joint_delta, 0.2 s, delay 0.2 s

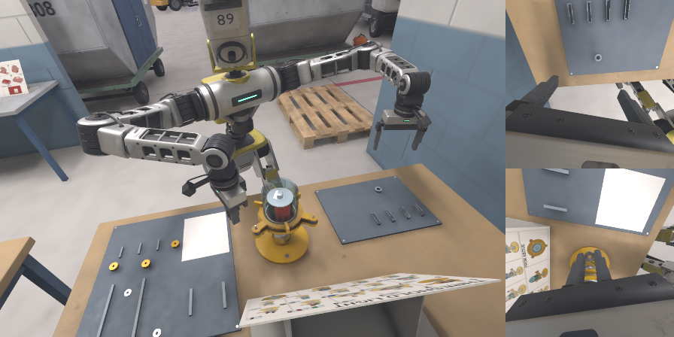R joints 116 52 -113 106 -75 84 -42, 428 -236 178, -1 0 -100, -100 -4 1, 19. L joints 111 60 -109 91 -79 89 -9, 466 347 178, 0 0 -100, -62 -79 0, 110. Torso joints 368. Base. Camera 850 -358 676, -71 33 -63, 49 87 -10

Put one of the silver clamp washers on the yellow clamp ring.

R477395527398522500511482 L500500500500500500500500 B500500500
